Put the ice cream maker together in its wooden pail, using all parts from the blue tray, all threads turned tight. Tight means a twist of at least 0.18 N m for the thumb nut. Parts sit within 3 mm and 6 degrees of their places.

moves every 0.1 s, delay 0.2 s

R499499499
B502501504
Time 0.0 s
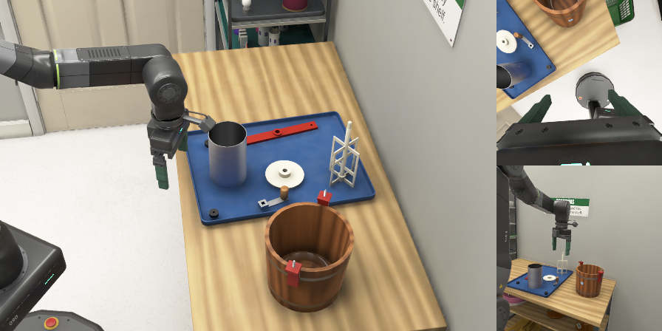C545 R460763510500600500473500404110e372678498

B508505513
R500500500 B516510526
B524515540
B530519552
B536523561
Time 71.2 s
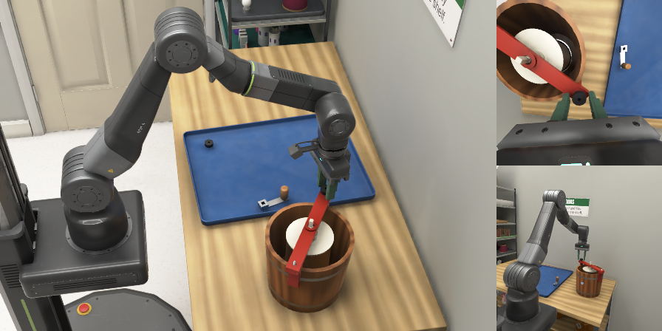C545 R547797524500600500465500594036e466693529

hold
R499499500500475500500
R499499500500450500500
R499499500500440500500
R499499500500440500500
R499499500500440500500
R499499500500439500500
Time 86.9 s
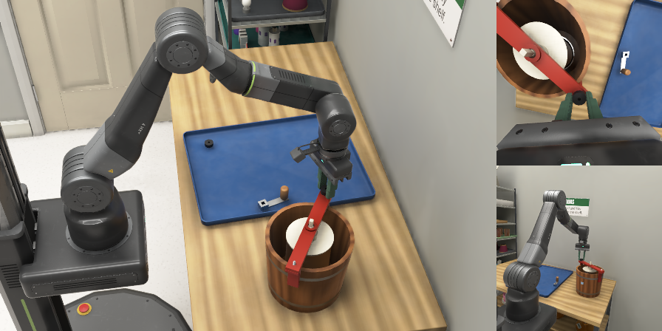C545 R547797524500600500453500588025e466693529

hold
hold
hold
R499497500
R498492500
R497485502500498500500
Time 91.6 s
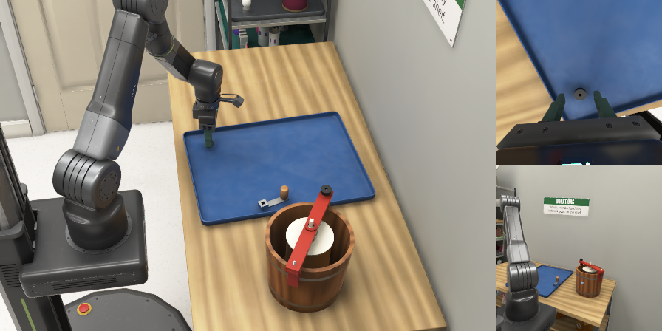C545 R473844620500600500494500400055e439705588

R498504498
R499504498
R499504499
R499504499
R500504499
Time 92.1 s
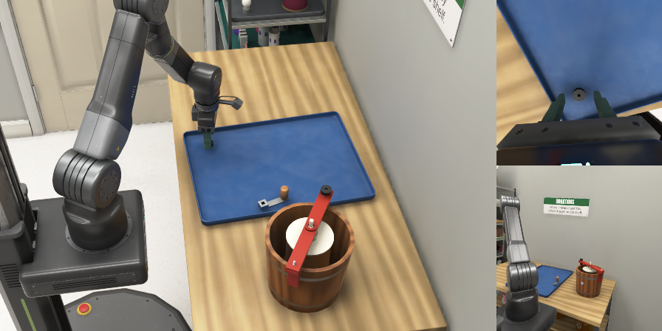C545 R472846619500600500494500400055e440706589

R500504499
R500505499
R499505499
R499504500
R500502500
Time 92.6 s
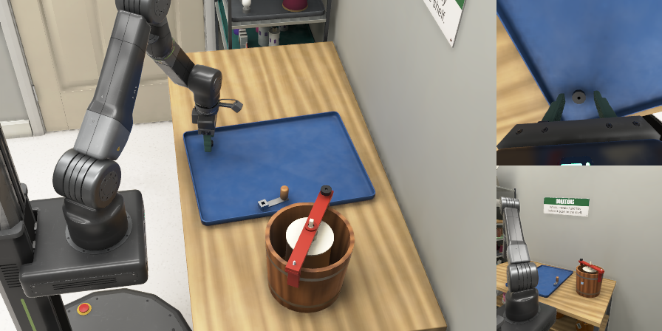C545 R472848619500600500494500400055e440707590

hold
hold
R499499499501500500460
R499499499501500500460
R500499499500500500460
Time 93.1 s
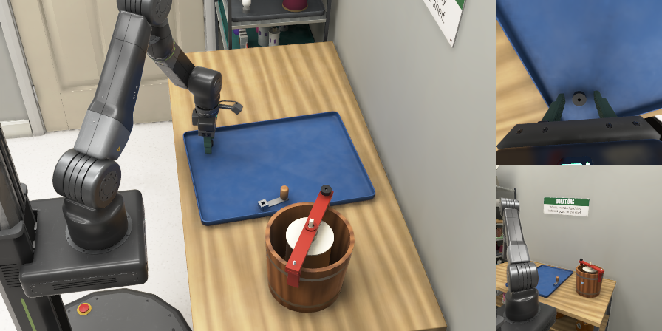C545 R472850619500600500494500400055e441708591

hold
R500500499500500500460
R499500499500500500474
hold
hold
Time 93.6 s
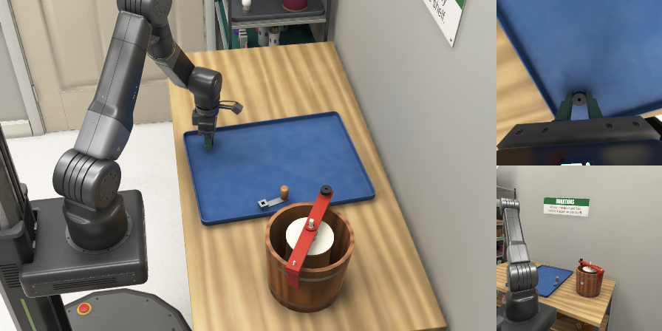C545 R472849619500600500494500400025e441708591

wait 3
R500494498
R501488496500499500500
R503480489500495500500
R506475480500490500500
R512473466500483500500
R517474454500476500500
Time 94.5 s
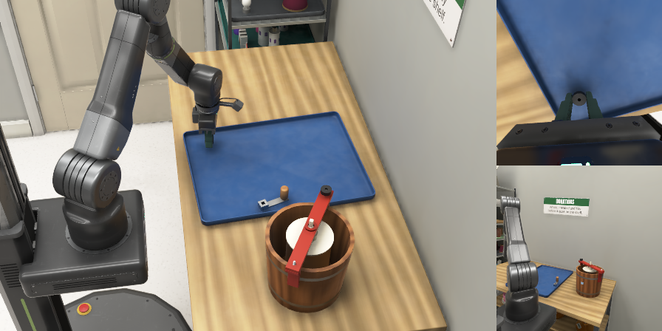C545 R473843616500600500499500400025e440702585

R519475446500472500500
R520475444500471500500
R520476443499470500500
R520476442499470499500
R520476442499470499500
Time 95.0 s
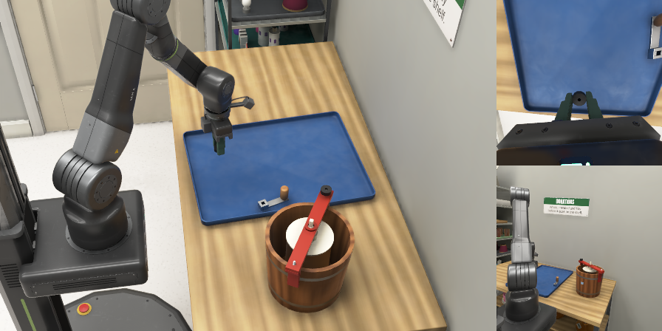C545 R482830590500600501544501410025e443690563

R520476441499470500500
R521476442499469500500
R521476442499469500500
R521476442499470499500
R521476442500470499500
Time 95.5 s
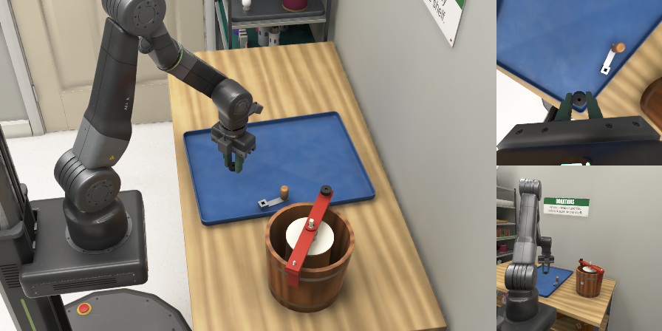C545 R492818563500600501582501443025e442684546

R521477442499470500500
R521477442499469500500
R521478442499469500500
R522478441499469499500
R522479441499469499500
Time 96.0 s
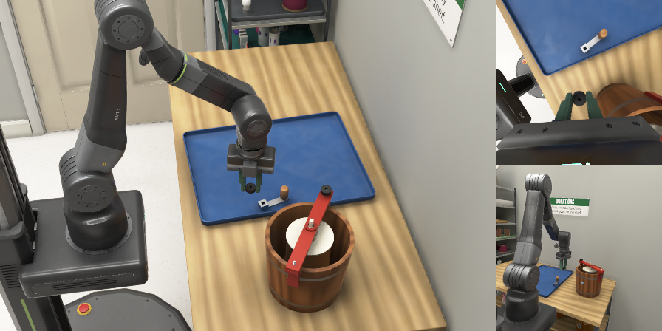C545 R504805529500600501600500502025e439680528

R522479441499469500500
R522480441499469500500
R522480442499470500500
R520481444499471500500
R519483447499472500500
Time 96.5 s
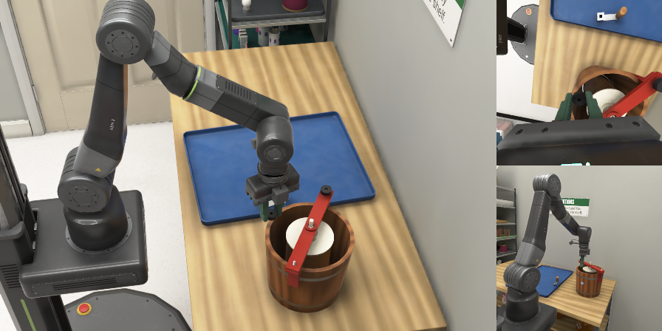C545 R516794497500600501583500556025e444682517

R516486456500476499500
R512489466500481499500
R507492477499487500500
R504495486499492500500
R502497495
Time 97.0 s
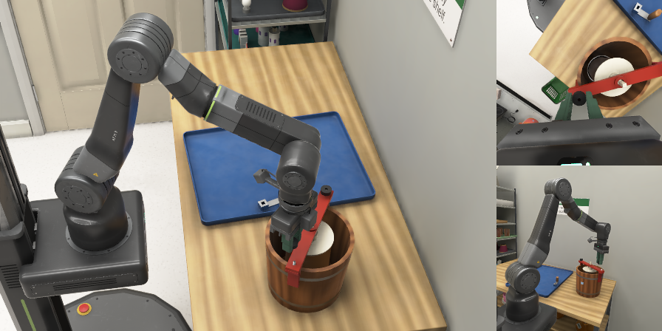C545 R525786473500600501552499586025e451685509

hold
R499499501
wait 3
R498499502
hold
hold
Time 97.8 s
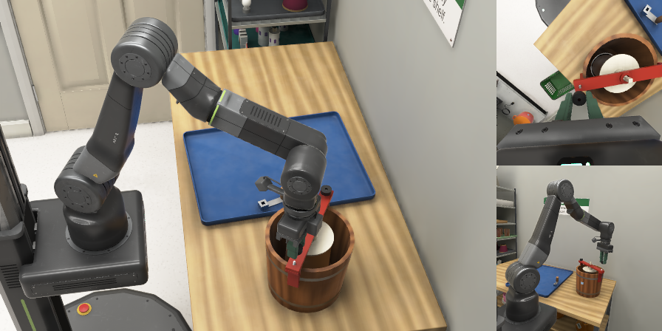C545 R525785471500600500548500588025e451685509

R499500501
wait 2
R499504501500499500500
R498509501
R498515501500499500500
R499518501500499500500
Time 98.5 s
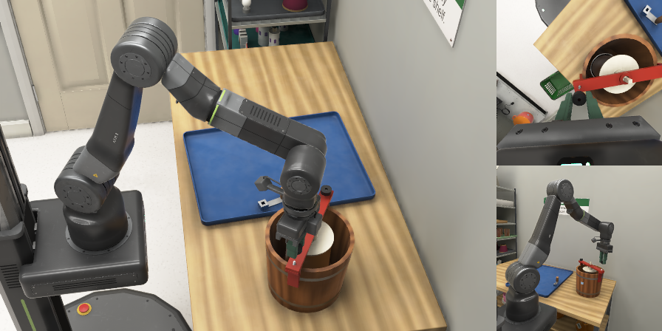C545 R525786471500600500547500588025e452686509

R500516501
R499511501
R498507501
R498505501
R499504500
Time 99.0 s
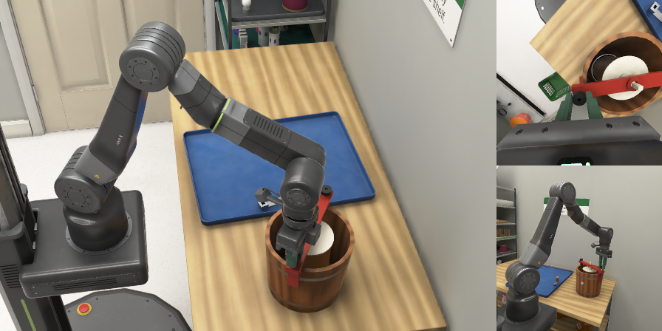C545 R525795472500600500546500589025e455688508

R499503500
hold
hold
R499501501500525500500
R499501501500550500500
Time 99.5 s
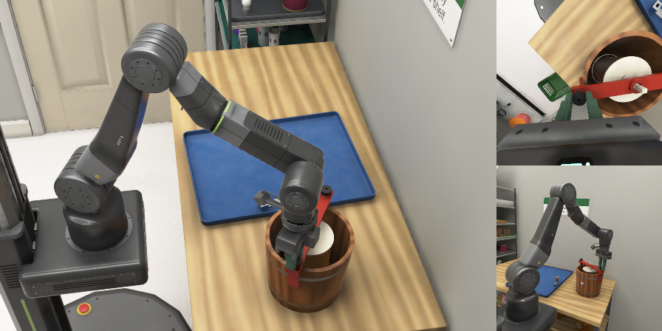C545 R525797472500600500546500589025e456688508

R500501501500560500500
R500501501500560500500
R500501501500561500500
R500501501500561500500
R500501500500561500500
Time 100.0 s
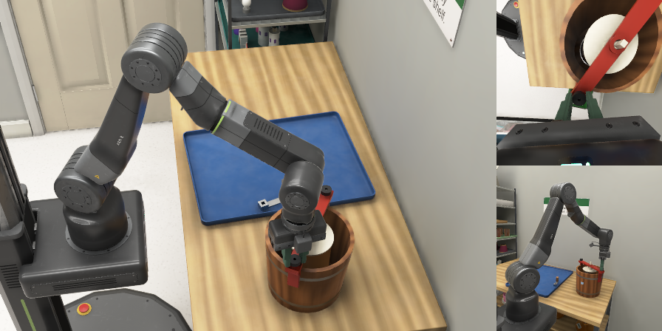C545 R525797472500600500600500507025e456688508

R500501500500561500500
R500501500500562500500
R500501500500561500500
R500501500500561500500
R499501500500561500500
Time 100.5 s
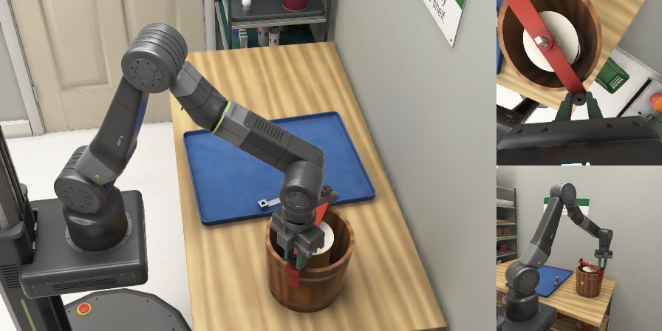C545 R526797472500600500549500413025e456688508

R499501500500561500500
R499501500501562500500
R499501500501562500500
R499501500500561500500
R499501500500561500500
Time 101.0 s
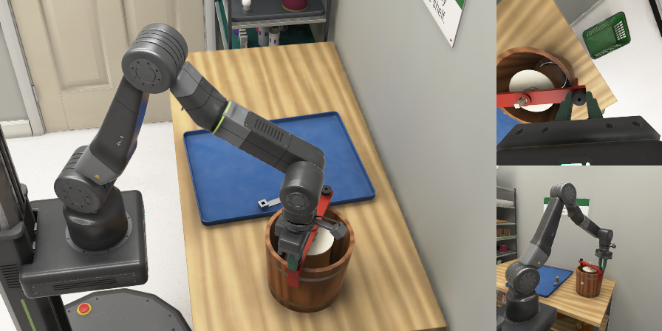C545 R526797471500600500443500418025e456688508

R499501500501561500500
R499501500500561500500
R499501500500561500500
R499501500500562499500
R499501501500562500500
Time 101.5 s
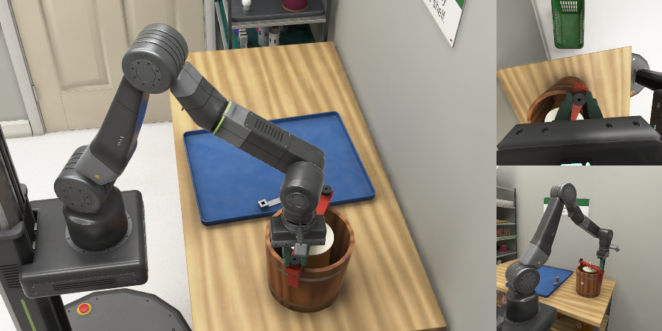C545 R525797471500600500400500505025e456688507

R499501501500561500500
R499501501500561499500
R499501501500561500500
R499502501500557500510
R499501501500536500500
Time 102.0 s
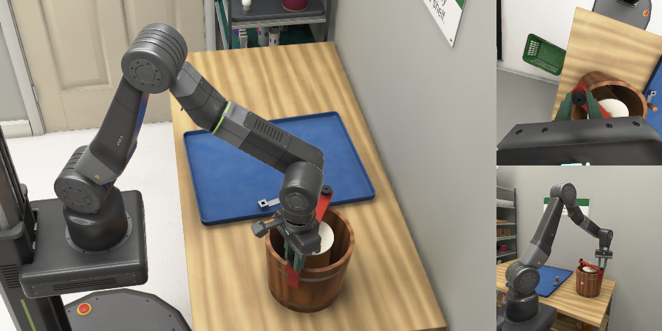C545 R525797472500600500472500596025e456688507

R499501500500514500500
hold
R499500501
hold
hold
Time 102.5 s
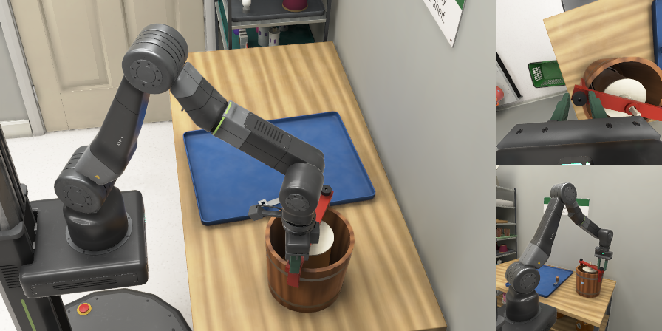C545 R525797471500600500504500600035e456688507

hold
R499499500500475500500
R499499500500450500500
R499499501500441500500
R499499501500440499500
R499499501500439499500
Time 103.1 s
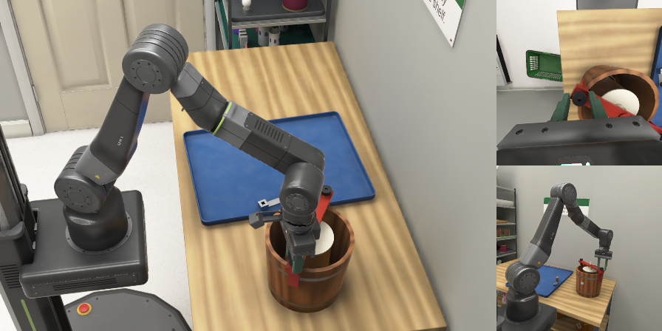C545 R525797471500600500469500595035e456688507

R498499500500439500500
R499499500500440500500
R499499501500440500500
R499499501500439500500
R499499501500439500500
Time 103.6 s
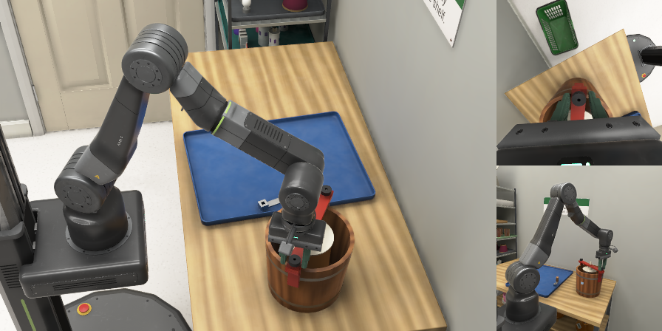C545 R525797471500600500400500502035e456688507

R499499500500440500500
R499499500500440500500
R499499501500439500500
R499499501500439499500
R499499501500440499500
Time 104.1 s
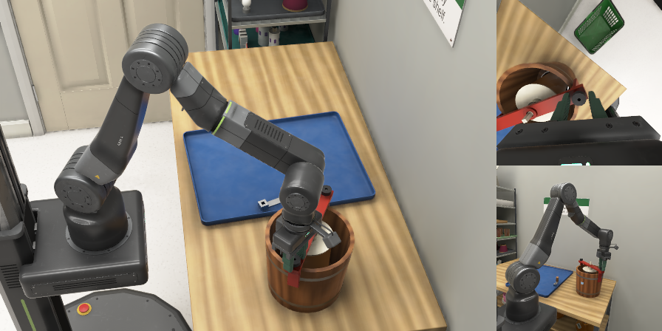C545 R525797471500600500455500411035e456688507

R499499500500440500500
R499499500499439500500
R499499501500439500500
R499499501500440500500
R499499500500440500500
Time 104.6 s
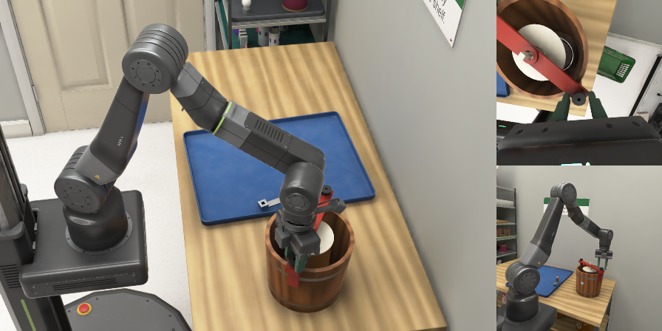C545 R526797471500600500552500415035e456688507

R499499501500439499500
R499499501500439499500
R499499501500440500500
R499499500500440500500
R499499500500439499500
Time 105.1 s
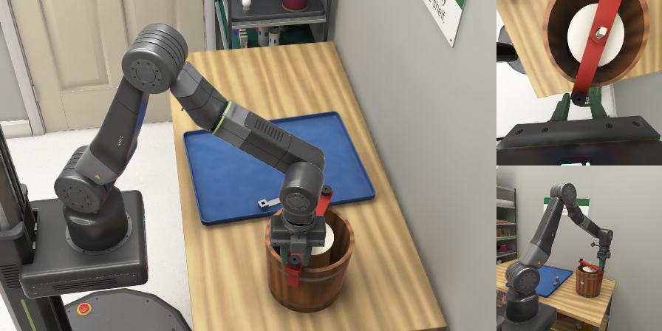C545 R526797472500600500599500510035e456688508

R499499501500443499465
R498499501499465500500
R499499501500487500500
R499499501
hold
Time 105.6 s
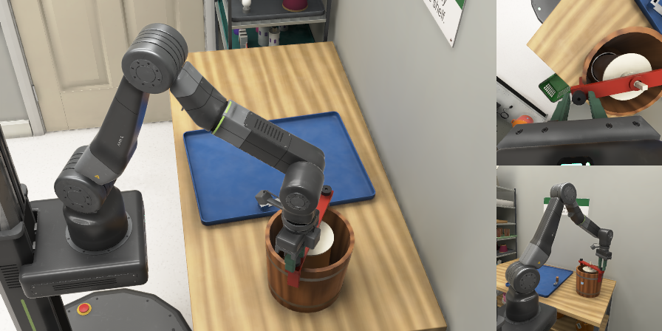C545 R525797472500600500546500589026e456688508

hold
R499499501500525500500
R499499501500550500500
R499499501500560500500
R499499501500561500500
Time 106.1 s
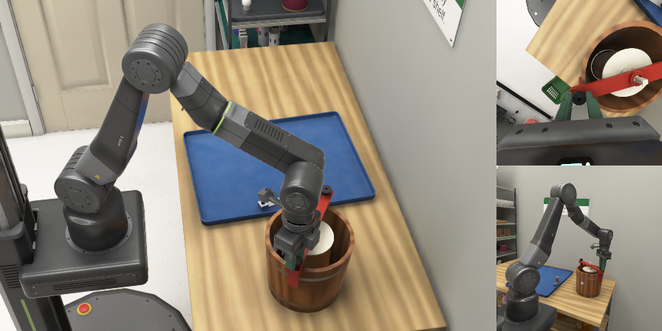C545 R525797472500600500574500567025e456688508

R499499501500561500500
R499499501500560500500
R499499501500560500500
R499499501500561500500
R499499501500561500500
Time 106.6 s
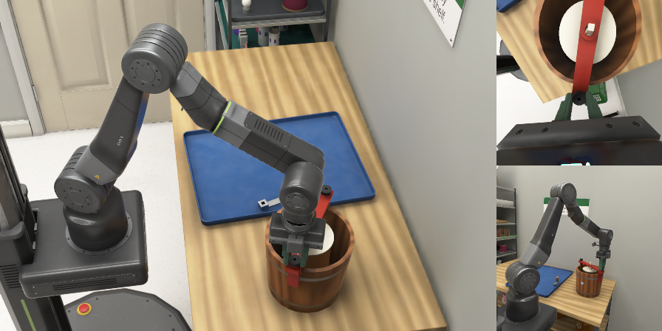C545 R525797472500600500596500473025e456688508

R499499501500560500500
R499499501500560500500
R499499501500561500500
R499499501500561500500
R499499501500561500500
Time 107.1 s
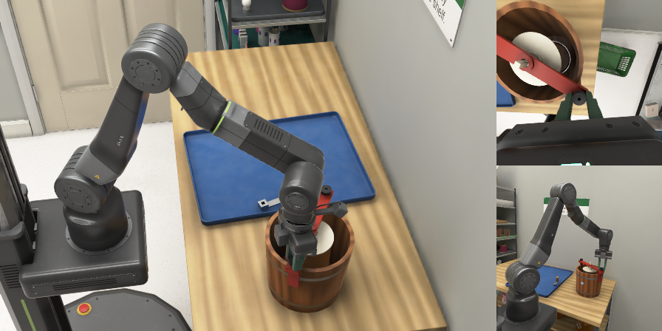C545 R525797472500600500517500402025e456688508

R499499501500560500500
R499499501500560500500
R499499501500561500500
R499499501500561500500
R499499500500561500500
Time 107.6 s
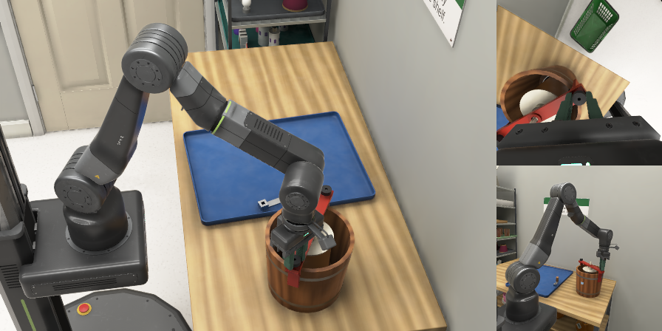C545 R525797472500600500419500442025e456688508

R499499500500560500500
R499499500500560500500
R499499501500561500500
R499499501500561500500
R499499501500561500500
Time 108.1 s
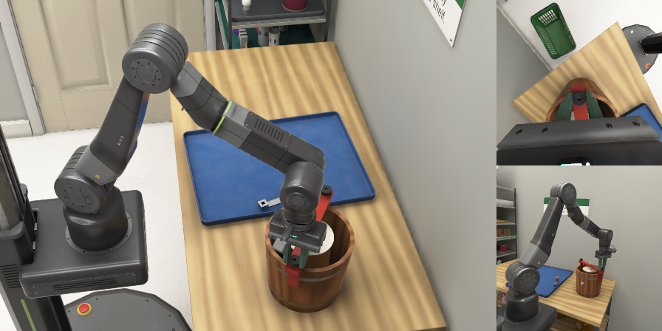C545 R525797472500600500412500548025e456688508

R499499501500561500500
R499499501500556500510
R499499501500535500500
R499499501500513500500
hold
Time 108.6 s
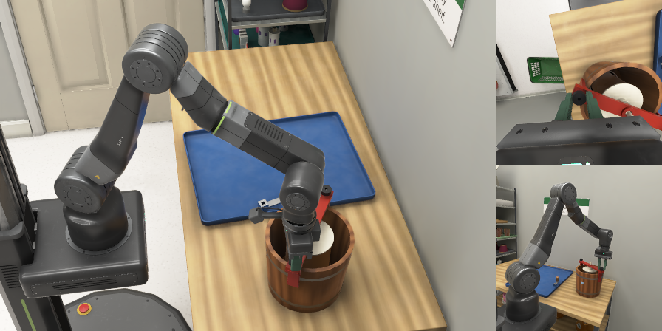C545 R525797472500600500502500600025e456688508

hold
hold
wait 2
R499499500500475500500
R499499500500450499500
R499500500500441499500
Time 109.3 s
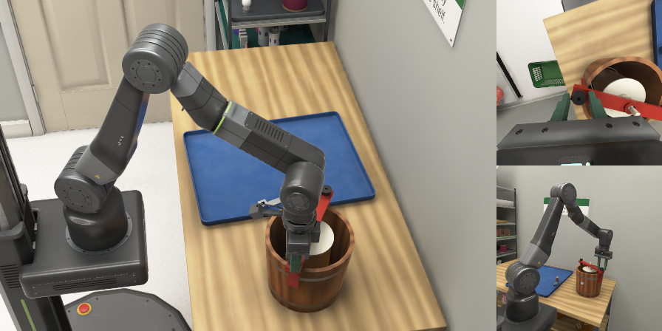C545 R526797472500600500500500600035e456688508

R498499501500440500500
R499499501500439500500
R499499501500439500500
R499499500500440500500
R499499500500440500500
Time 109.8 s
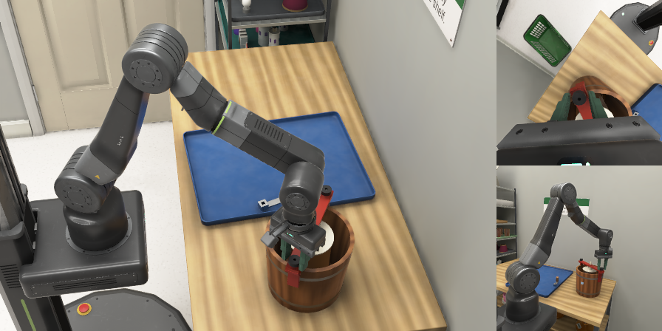C545 R526797472500600500416500555035e456688508

R499499501500439500500
R499500501500439500500
R498500501500440499500
R498499500500440499500
R499498500500439500500
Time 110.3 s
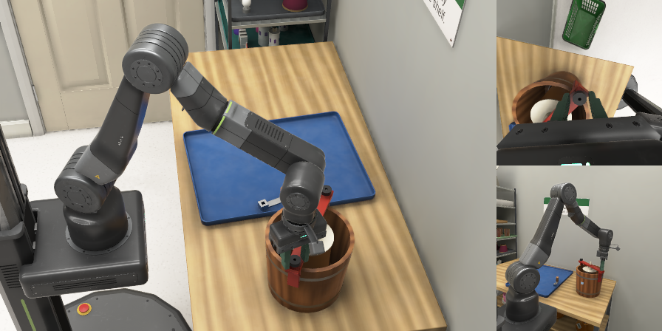C545 R526797472500600500415500448035e457688508

R499499500500439500500
R499500501500440500500
R499499501499440500500
R499499501499439500500
R499499501500439500500
